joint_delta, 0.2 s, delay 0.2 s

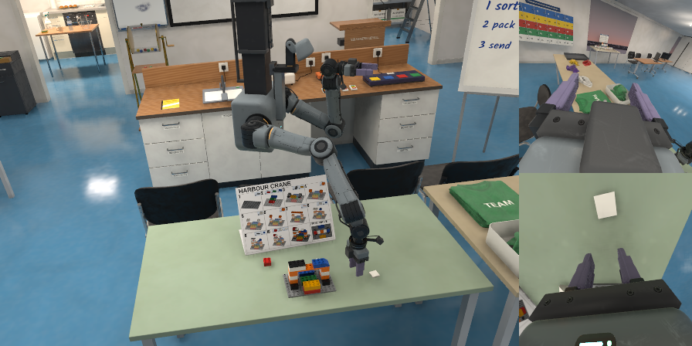R joints 92 12 128 58 57 21 -19, 534 -541 805, 0 1 -100, 55 -84 0, 44. L joints 57 2 -18 132 4 -96 13, 517 127 1421, 99 -15 2, -15 -99 3, 94. Torso joints 386. Base. Camera 591 -1873 2014, -27 82 -50, 96 28 -6

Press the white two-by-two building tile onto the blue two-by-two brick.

R500499497507500497496500 L499502497504500495505500 B570529500
